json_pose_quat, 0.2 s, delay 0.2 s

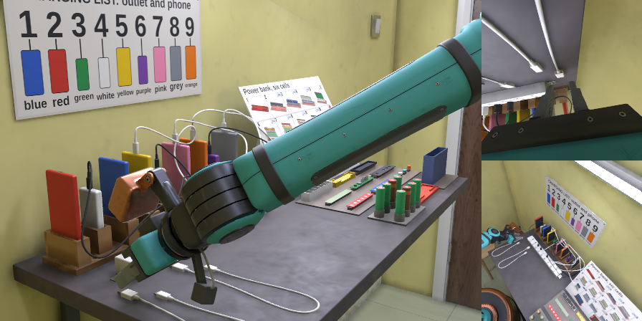R 570 385 41, 75 14 -64, -20 98 -1, 30. Base. Camera -55 753 384, 71 -67 -23, -69 -73 -1
{"arm": {"position": [0.570, 0.385, 0.041], "rotation": [0.420, -0.091, 0.902, 0.038], "gripper": 0.030}, "base": [0.000, 0.000, 0.000]}

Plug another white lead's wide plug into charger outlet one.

{"arm": {"position": [0.572, 0.385, 0.016], "rotation": [0.469, -0.086, 0.878, 0.045]}}
